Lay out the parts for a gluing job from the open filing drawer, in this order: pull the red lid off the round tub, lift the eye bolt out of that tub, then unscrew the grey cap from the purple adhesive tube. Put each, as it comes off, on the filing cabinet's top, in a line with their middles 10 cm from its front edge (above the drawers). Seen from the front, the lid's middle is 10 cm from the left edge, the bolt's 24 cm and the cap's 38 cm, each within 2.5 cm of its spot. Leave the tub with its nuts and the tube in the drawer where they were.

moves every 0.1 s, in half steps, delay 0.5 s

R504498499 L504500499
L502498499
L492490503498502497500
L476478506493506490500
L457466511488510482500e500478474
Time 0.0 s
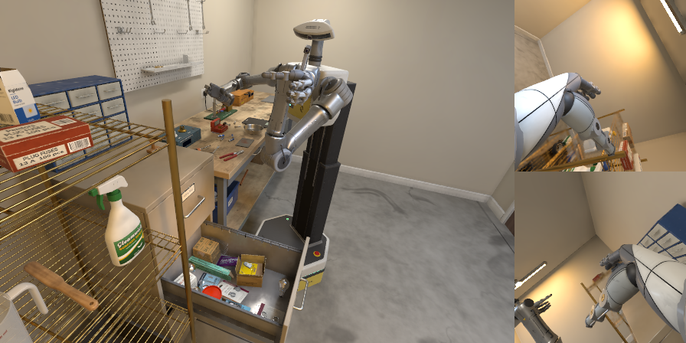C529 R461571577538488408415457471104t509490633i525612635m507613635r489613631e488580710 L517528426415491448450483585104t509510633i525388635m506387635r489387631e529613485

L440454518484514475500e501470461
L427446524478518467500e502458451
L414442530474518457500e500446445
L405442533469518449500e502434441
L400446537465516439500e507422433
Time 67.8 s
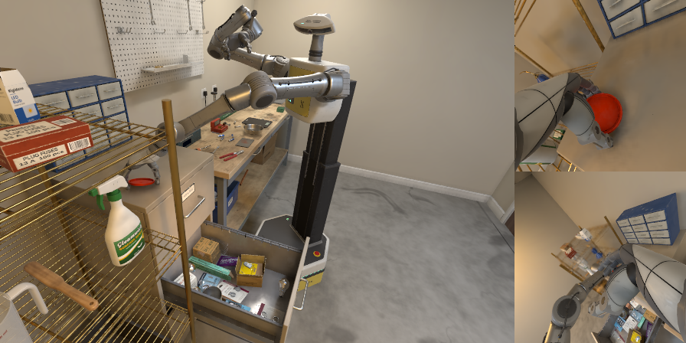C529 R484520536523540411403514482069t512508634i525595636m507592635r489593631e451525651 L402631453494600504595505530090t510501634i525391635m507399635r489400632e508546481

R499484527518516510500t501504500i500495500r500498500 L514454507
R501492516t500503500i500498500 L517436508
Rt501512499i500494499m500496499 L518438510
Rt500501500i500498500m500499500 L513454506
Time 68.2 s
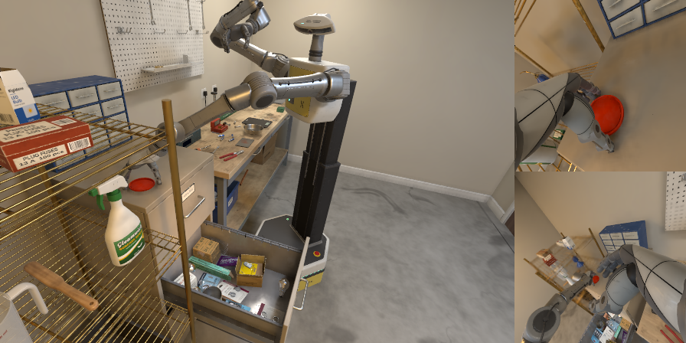C529 R481515546503556417400507501058t513514634i525590636m507586635r489587631e456510653 L402631453494600504595505530103t509508634i525388635m507391636r489390632e508546481

Rt500498500m500501500
L505496504
hold
hold
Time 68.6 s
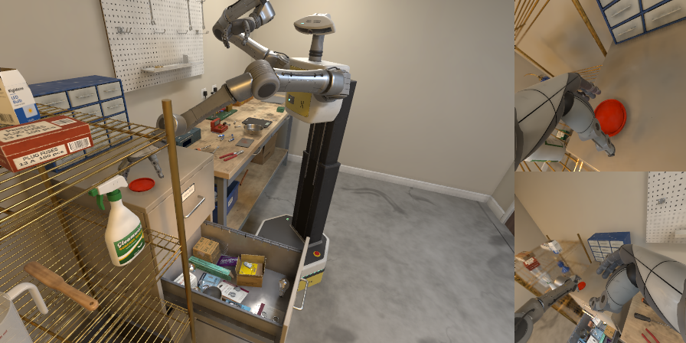C529 R480513552493564424401501510050t513518634i525585636m506584635r489584631e459502652 L403622453494600504595505530104t509510633i525388635m507388636r489387632e509537480

hold
R507496500
R509498499 L509496503
hold
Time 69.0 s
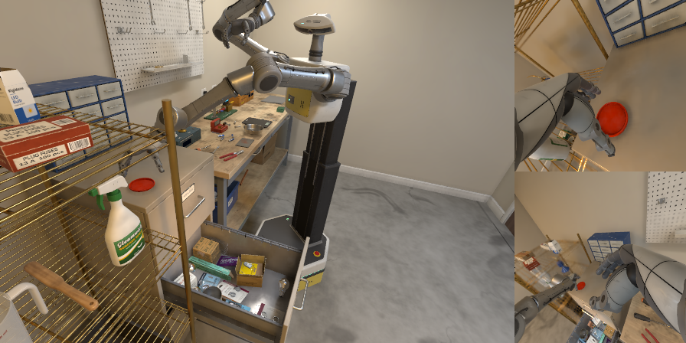C529 R479513552493564424401501510049t513519634i525583636m507584635r489584631e459502652 L404618454494600504595505530104t509511633i525388635m507388636r489387632e510532479

L508498502
hold
R503498501
hold
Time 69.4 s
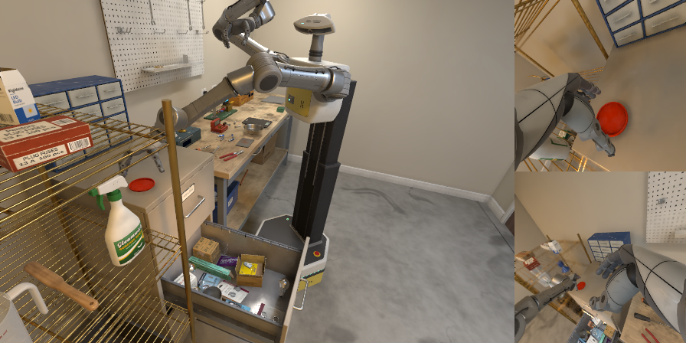C529 R480513552493564424401501510049t513518634i525583636m507584635r489584631e459502652 L404618454494600504595505530104t509511633i525388635m507388636r489387632e510531479

Li499500500m500505500r500501500
Li496500500m499527495r499520500
Li493500499m499554475r499555485
Li493500499m500553455r500565457
Lm501534453r501543446
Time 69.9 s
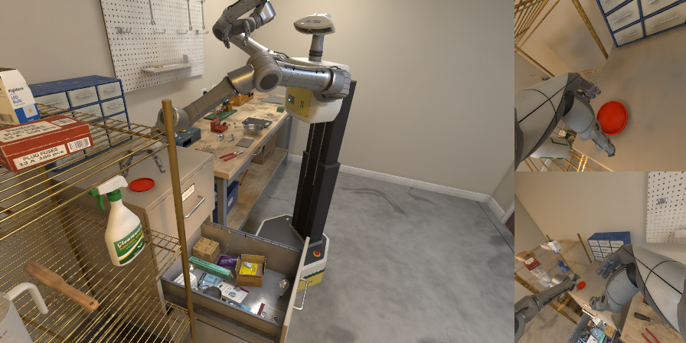C529 R480513551493564424401501510049t513518634i525583636m507584635r489584631e459502651 L405618454494600504595505530104t509511633i525388635m507388636r489387632e510530479

Lm501512475r502515457
Li499500500r501502484
Lm500501495r501500493
Lr500500497
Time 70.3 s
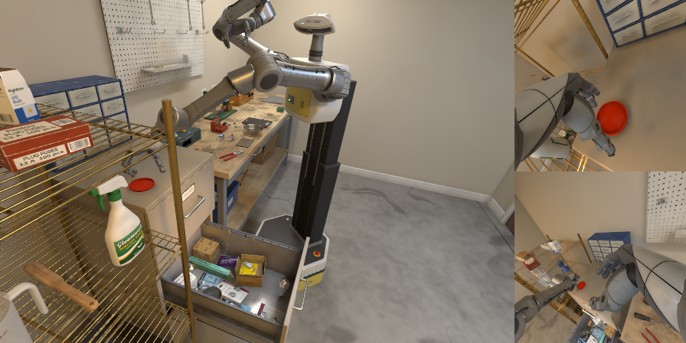C529 R480513551493564424401501510049t513518634i525583636m507584635r489584631e459502651 L405618454494600504595505530091t509510633i521388635m506419628r488413630e510530479

hold
hold
hold
hold
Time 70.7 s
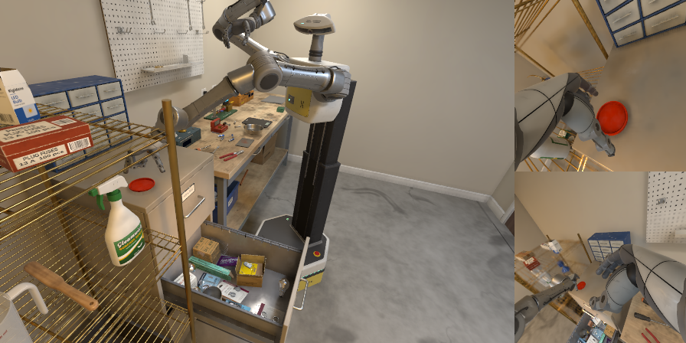C529 R480513551493564424401501510049t513518634i525583636m507584635r489584631e459502651 L405618454494600504595505530074t509510633i517388634m506453585r489457574e510530479

hold
L521498499500504500500t500498501i500502501e511504481
L539498491500508500500t501496501i500507502e527492461
L563496483501514502500t501495501e548482438
L581496478501518502500t501495500i500506500e563478425
L593498475501522502500t501493500i500504500e577486414
L593498475503522501500t501493500i500504499e586506408
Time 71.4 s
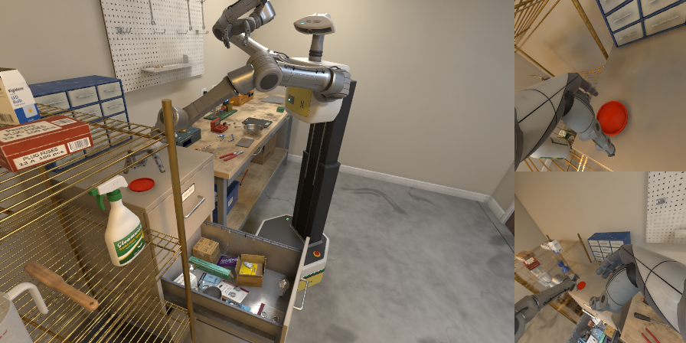C529 R480513551493564424401501510049t513518634i525583636m507584635r489584631e459502651 L405618454494600504595505530074t509510633i516388634m507453580r489457571e510530479

L593500475502522499500i500505500e593522408
L592502476502520499500t501496499i500505500e592522421
L589506475500520500500t501494500i500506500
L583514477503520501500t502491500i500507500
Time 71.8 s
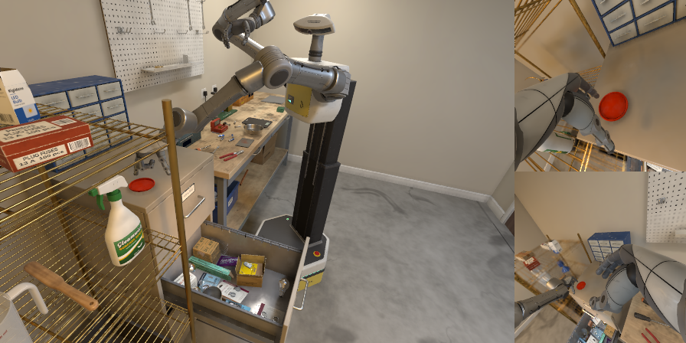C529 R480513551493564424400501510049t513518634i525583636m507584635r489584631e459502651 L415618451494600504597505522066t509506634i516395636m507453580r489457571e519525469

L577526476502520499500t502490500i500508500
L572536475502520499500t502490500
L562548474502518499500t502490500i500507500
L556558473502516499500t501497500i500506500
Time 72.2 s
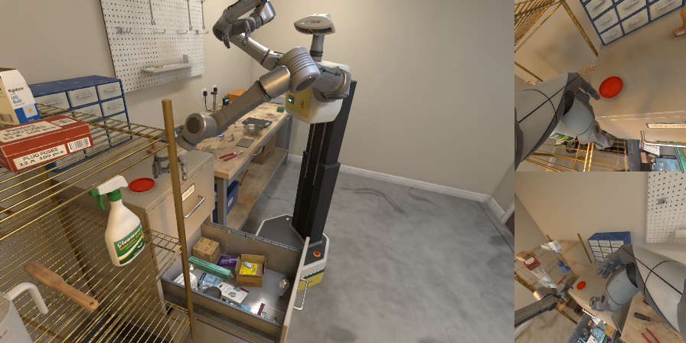C529 R480513551493564424400501510049t513518634i525583636m507584635r489584631e459502652 L433618445495600505600505507055t511498634i516401635m507453580r489457571e537525452

L551566472500516500500t501496500i500508500
L549568473500516500500t501495500
L547570474500516500500t501492500i499507500
L544570476500514500500t502492500i500506500e514572496
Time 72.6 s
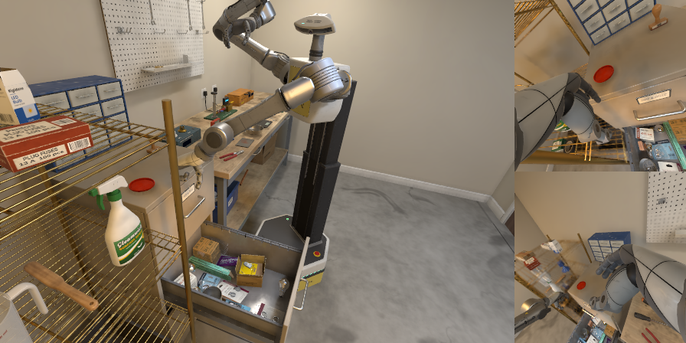C529 R480513551493564424400501510049t513518634i525583636m507584635r489584631e459502651 L448623439495600506600505493039t512487634i517410635m507453580r489457571e552531442

L536574479500512500500t501492500i500505500e504572502
L528576484500510500500t500497500i500506500e495572508
L517580494500506500500t501497500i500505500e487572513
L509582499t501497500i500505500e480572518
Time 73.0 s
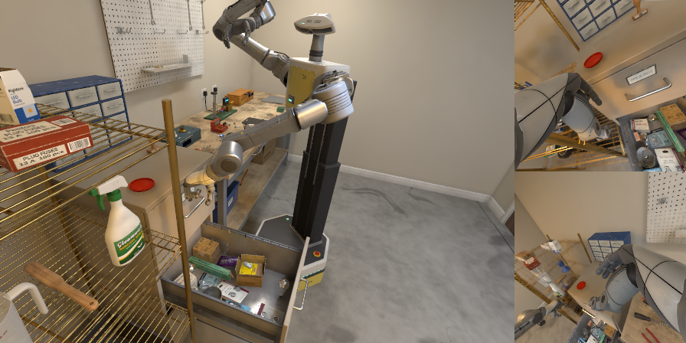C529 R480513551493564424400501510049t513518634i525583636m507584635r489584631e459502651 L458636433496600508598505482028t514480634i517419635m507453580r489457571e561545437

L503566501i500506500e479558519
L501546502t501496500
L501522504t500497499i500505499
Lt501484496i502516495m500499498r500499498
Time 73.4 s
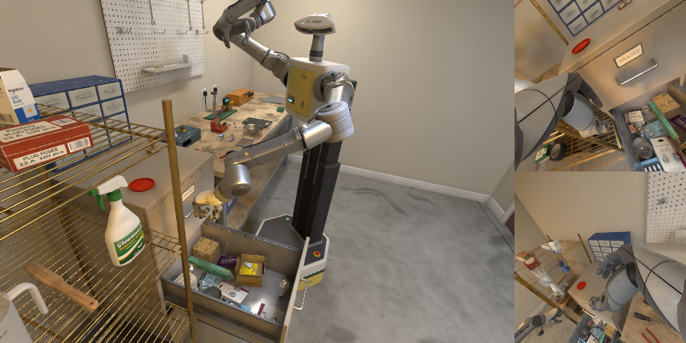C529 R480513551493564424400501510049t513518634i525583636m507584635r489584631e459502651 L466652428497600508596505473016t515471634i516425636m507454580r489457571e564559437

Lt500499500i499500500m500499500r500499500
Lt500495499i501506499m500500499r500500499
L501496502t499507502i499492502m500500502r500500501
hold
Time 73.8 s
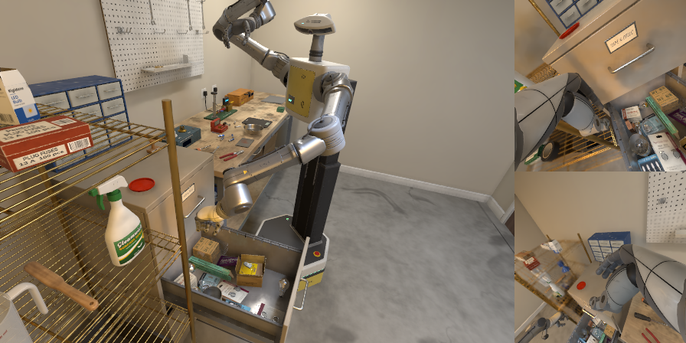C529 R480513551493564424401501510049t513518634i525583636m507584635r489584631e459502651 L467666427497600509596505472010t515468634i517432636m507454580r489457571e561570440

R502500503 L502498503m500500501r500500501
R502506503e501508502 L502504503e491512504
R502514503e501516502 L502512503e491520504
R501522504e498528501 L501520504e491530504
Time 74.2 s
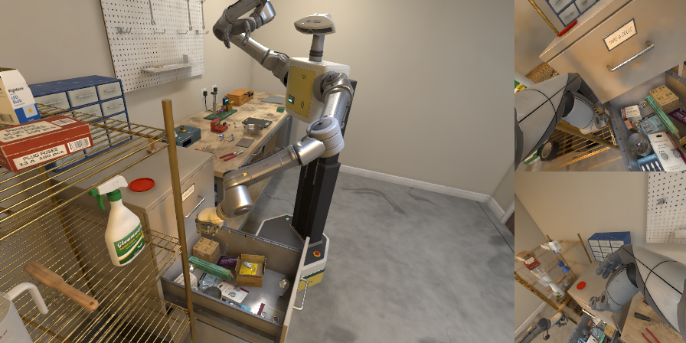C529 R480513551493564424401501510049t513518634i525583636m507584635r489584631e459502651 L467667428497600508596506472000t517462633i517438634m507453579r489456571e561571440

R501530504e497536499 L499528503e493538504
R501538504e497542499 L501538502e492546505
R502546503e497546499 L502544503e492552505
R502546503e497546499 L502544503e492552505
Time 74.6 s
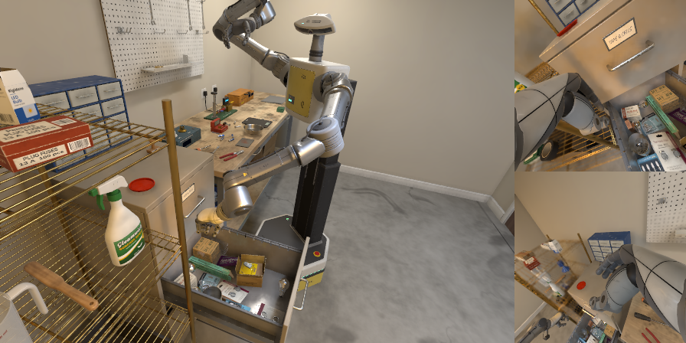C529 R480514551493564424401501510049t513518634i525583636m507584635r489584631e459502651 L467668427497600508596505472007t516466634i517434635m507453580r489456571e561571440

R503542505e497546499 L502540503e492548505
R503534505e500540500 L502534503e492542503
R503536505e500542500 L502534503e492544503
R502538503e500544500 L502536503e493546504
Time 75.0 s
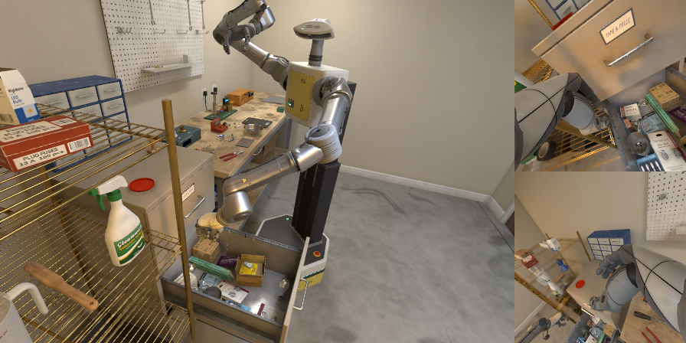C529 R480520551493564424401501510049t513518634i525583636m507584635r489584631e459508652 L467674427497600508596505472007t516466634i517434635m507453580r489456571e560578440

R502538503e499544498 L502536503e493546504
R499536503e499542498 L501536504e493544504
R501536504e498542501 L499534503e493544504
R502534503e500542500 L501532502e494542502
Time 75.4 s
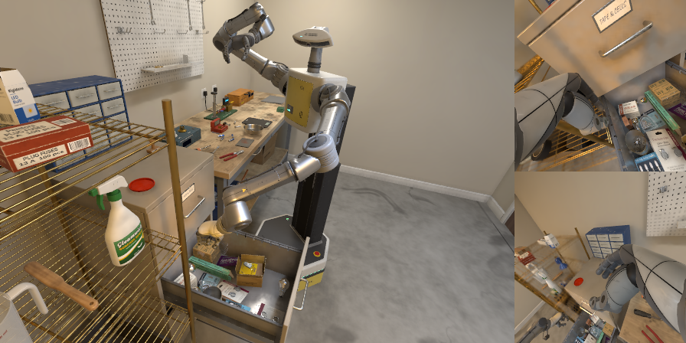C529 R480529551493564424401501510049t513518634i525583636m507584635r489584631e459516652 L467683427497600508596505472007t516466634i517434635m507453580r489456571e560586441

R503538505e499546498 L502536503e494544502
R502540503e499546498 L502538503e495546503
R502540503e497546499 L502538503e493546504
R502538503e498544501 L501538502e493546504
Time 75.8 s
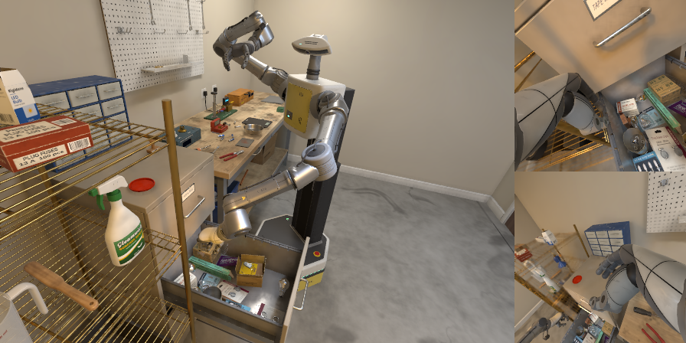C529 R480537551493564424401501510049t513518634i525583636m507584635r489584631e459524652 L467691428497600508596505472007t516466634i517434635m507453580r489456571e560594441

R502538503e498544501 L501538502e493546504
R501540504e498544501 L502538503e493546504
R501536504e497542499 L502534503e495542503
R502534503e499540498 L502530503e495540503
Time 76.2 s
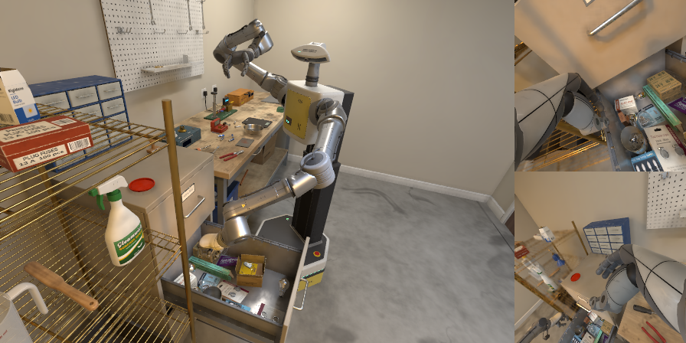C529 R480545551493564424401501510049t513518634i525583636m507584635r489584631e459532652 L467699428497600508596505472007t516466634i517434635m507453580r489456571e560603441

R502534503e499540498 L501532502e493542504
R502534503e500540500 L501532502e492542503
R502536503e500542500 L501534504e492542503
R502536503e500544500 L499534503e494544502
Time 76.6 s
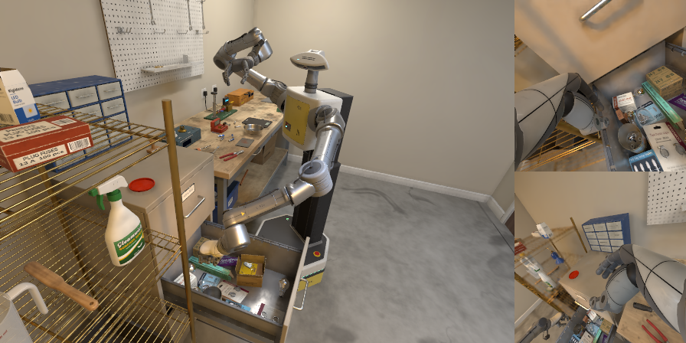C529 R480553551493564424401501510049t513518634i525583636m507584635r489584631e459540652 L467708427497600508596505472007t516466634i517434635m507453580r489456571e560611441

R501540504e499546498 L501538502e495548503
R501540504e497546499 L501538502e493546504
R502538503e497542499 L502536503e493544504
R502536503e500540500 L502534503e495542503
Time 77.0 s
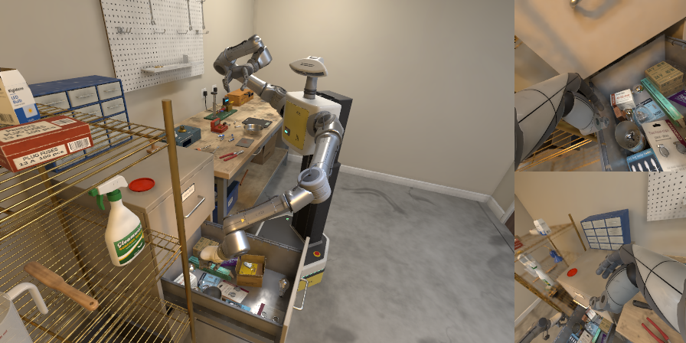C529 R480561551493564424401501510049t513518634i525583636m507584635r489584631e459548652 L467715428497600509596505472007t516466634i517434635m507453580r489456571e560618441

R502534503e500540500 L502532503e494540502
R502534503e500542500 L501534502e494542502
R501538502e499544498 L501536502e495546503
R499540503e497546499 L501538502e493548504
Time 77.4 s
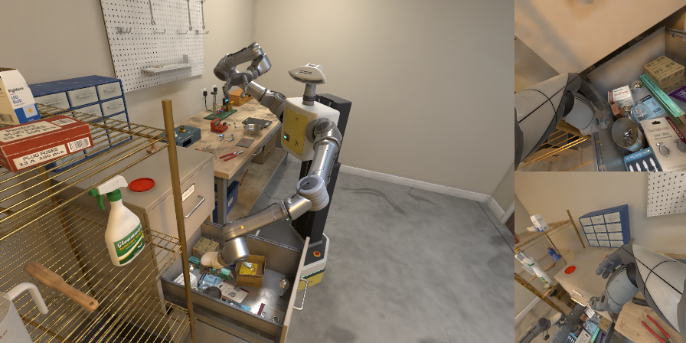C529 R480569551493564424401501510049t513518634i525583636m507584635r489584631e459556652 L467723427497600508596505472007t516466634i517434635m507453580r489456571e560626441

R501538504e497542499 L501534504e494542502
R502534503e500540500 L501532504e495540503
R502534503e500540500 L501532502e494542502
R502536503e500542500 L501536502e495544503
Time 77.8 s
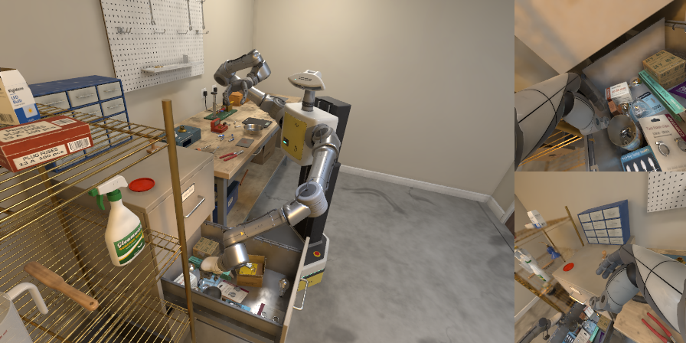C529 R481576551493564424401501510049t513518634i525583636m507584635r489584631e459564652 L467731428497600508596506472007t516466634i517434635m507453580r489456571e560634441

R502532503e500542500 L501532502e496540501
R502524503e502538499 L501524502e497532499
R502516503e500528500 L501514502e497522499
hold
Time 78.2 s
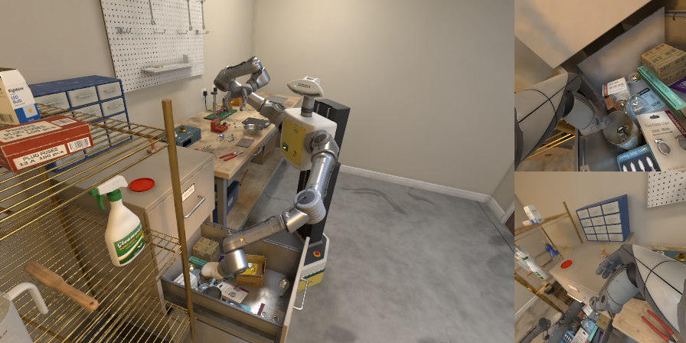C529 R480584551493564424401501510049t513518634i525583636m507584635r489584631e459572652 L467738428497600508596505472007t516466634i517434635m507453580r489456571e560642441

R501502504
hold
hold
R501500502
